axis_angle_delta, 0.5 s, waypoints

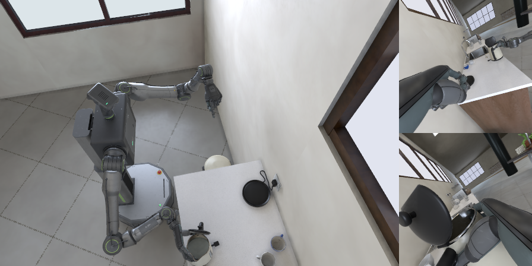R 498 -696 163, 89 -37 -25, -35 -93 14, 114, tips 17 -15 146, 25 129 146, 4 123 149, -15 122 145, -33 117 125. L 656 87 343, -2 -28 -96, -35 90 -25, 0, tips 39 -93 113, 34 -126 148, 6 -48 76, -12 -45 70, -26 -45 65. Camera 516 -1014 1760, 3 55 -84, 100 -9 -3

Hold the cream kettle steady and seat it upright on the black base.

right position: 1.3 2.1 3.5; rotation: -0.01 -0.02 1.00 3.4; gripper: 10.8; thumb: 0.4 5.2 0.4; index: 0.0 -2.7 0.6; middle: 0.0 -1.8 0.0; ring: 0.0 -0.6 0.1; little: 0.0 0.5 -0.3
left position: 0.3 -0.7 -0.1; rotation: 0.72 -0.23 -0.65 0.7; thumb: 0.0 0.0 0.0; index: 0.1 -0.5 -0.3; middle: 0.0 0.0 0.0; ring: 0.0 0.0 0.0; little: 0.0 0.0 0.0
